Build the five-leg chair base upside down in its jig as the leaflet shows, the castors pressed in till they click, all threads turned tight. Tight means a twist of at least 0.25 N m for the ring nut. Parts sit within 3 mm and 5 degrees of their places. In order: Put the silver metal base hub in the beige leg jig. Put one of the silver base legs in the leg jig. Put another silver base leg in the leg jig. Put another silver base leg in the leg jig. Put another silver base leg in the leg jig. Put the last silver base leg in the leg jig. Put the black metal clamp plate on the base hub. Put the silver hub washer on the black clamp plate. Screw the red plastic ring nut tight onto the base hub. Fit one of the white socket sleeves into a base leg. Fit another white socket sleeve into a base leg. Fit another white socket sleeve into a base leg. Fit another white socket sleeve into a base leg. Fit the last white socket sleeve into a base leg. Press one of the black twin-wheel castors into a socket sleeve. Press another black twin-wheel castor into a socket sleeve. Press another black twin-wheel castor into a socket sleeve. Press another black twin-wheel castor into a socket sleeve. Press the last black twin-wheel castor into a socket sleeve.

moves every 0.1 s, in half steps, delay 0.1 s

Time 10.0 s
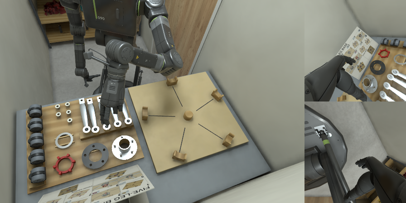C557 R414830512564554555431572508096t515488623i521606624m504606625r488607622l472604602e400718524 L480661341500600500517500599096t515512623i524395624m506394625r490460568l479461563e538657402

L502508496t500495501i500509501m500506500r500500499l500500497
L508522492500498500500t500489501i500514501m500511500
L514542489500494500500t500488501i500508500m500512500
L519558482500492500500t500494500i500504500m500505500
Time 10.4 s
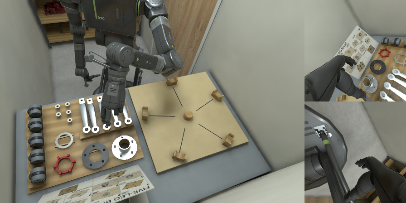C557 R414830512564554555431572508096t515488623i521606624m504606625r488607622l472604602e400718524 L481666340500600500515500599081t515502624i524407625m506404625r490460566l478461560e539660402

L525578478500492500500t500498500i500501500
L528592475500490500500t500490501i499507501m500505500r500500499l501500499
L529598473500490500500t500498500i500501500m500502500l501500500
L531602474500490500500t500493500i500503500m500503500
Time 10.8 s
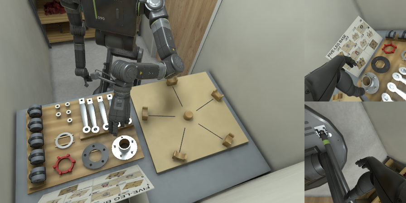C557 R414830512564554555431572508096t515488623i521606624m504606625r488607622l472604602e400718524 L486682336500600500509500600071t515495625i523411626m506408625r490460566l479461559e542666405

L530598476500490500500t500503499i500498499m501500500
L525588478500490500500t500503500i500498500
L519572482498492499500
L515554487498494499500e507516509
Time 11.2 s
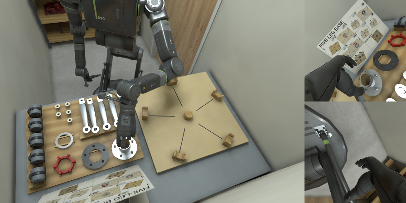C557 R414830512564554555431572508096t515488623i521606624m504606625r488607622l472604602e400718524 L492704330500600500501500600074t515498625i524409626m507409625r490460566l479461559e545677410

L508536491
L504522495
L500512500
L500510500
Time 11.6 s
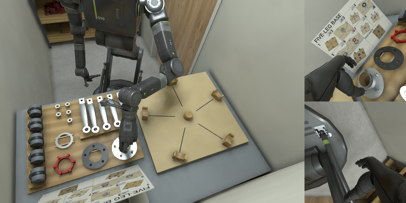C557 R414830512564554555431572508096t515488623i521606624m504606625r488607622l472604602e400719525 L494710329500600500500500600074t515498625i524408626m507409625r490460566l479461559e545678411

hold
L498502499
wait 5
L498496499
hold
